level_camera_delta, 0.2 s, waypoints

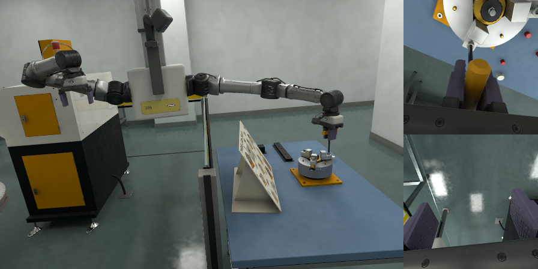R -538 165 1127, 0 100 0, -99 0 -11, 94. L 550 428 1173, 1 100 0, -31 0 95, 17. Base. Camera 628, -3 30 95, 100 9 0

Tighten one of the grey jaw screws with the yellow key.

R500500500 L500500499500561500491 B500500500
